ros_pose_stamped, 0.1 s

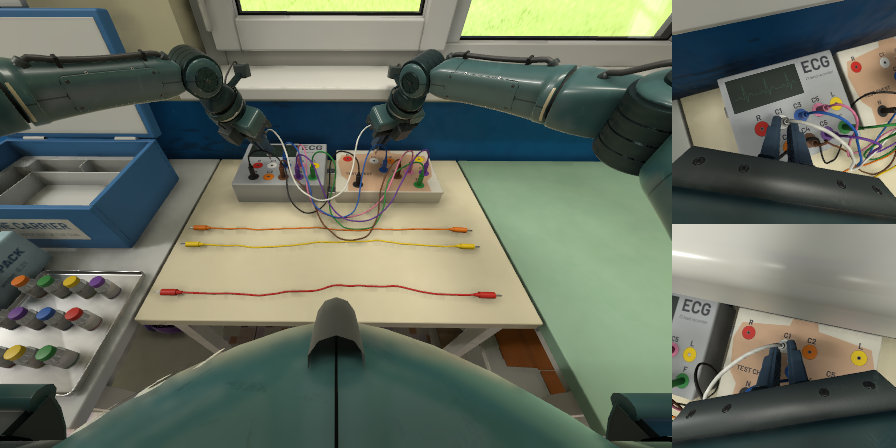R 674 -109 98, 44 19 -88, 41 -91 1, 11. L 624 168 116, 41 -25 -88, -51 -86 0, 11. Base. Head 0 49. Camera 108 0 430, 66 0 -75, 0 -100 0
right_pose: {position: {x: 0.6736, y: -0.1092, z: 0.0983}, orientation: {x: -0.947, y: -0.204, z: -0.242, w: 0.049}}
right_gripper: {position: 0.0106}
left_pose: {position: {x: 0.6241, y: 0.1680, z: 0.1156}, orientation: {x: 0.934, y: -0.257, z: 0.239, w: 0.066}}
left_gripper: {position: 0.0106}
base: {forward: 0.0000, left: 0.0000, turn_left: 0.000}
head: {pan: 0.001, tilt: 0.850}

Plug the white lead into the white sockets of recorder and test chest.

right_pose: {position: {x: 0.6726, y: -0.1082, z: 0.0903}, orientation: {x: -0.946, y: -0.206, z: -0.244, w: 0.051}}
right_gripper: {position: 0.0000}
left_pose: {position: {x: 0.6231, y: 0.1681, z: 0.1096}, orientation: {x: 0.934, y: -0.258, z: 0.238, w: 0.067}}
left_gripper: {position: 0.0004}
base: {forward: 0.0002, left: 0.0000, turn_left: 0.000}
head: {pan: -0.001, tilt: 0.848}
